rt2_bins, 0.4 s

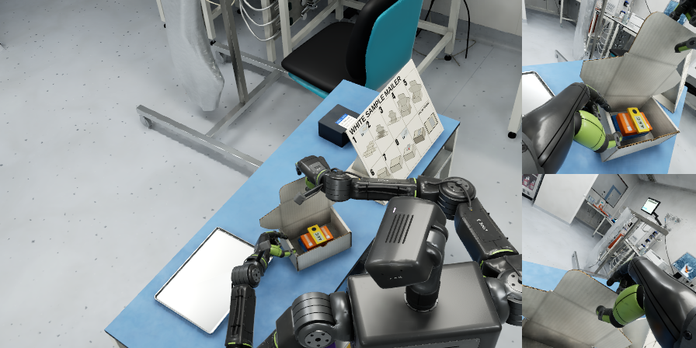R 576 192 252, 39 16 -91, 85 32 42, 25, tips 15 19 124, 15 74 125, 6 44 75, -10 40 66, -21 39 59. L 469 260 95, 30 -79 -53, -94 -35 0, 25, tips 15 -19 124, 15 -75 125, 6 -44 74, -10 -40 66, -22 -39 60. Base. Camera -628 259 1593, 68 3 -73, -7 -99 -11

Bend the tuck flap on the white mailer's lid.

0 128 128 128 129 127 128 208 128 132 128 128 125 128 128 128 128 128 128 128 128 128 128 128 128 121 128 128 128 187 128 128 128 128 128 128 128 128 128 128 128 128 128 128 128 128 128 128
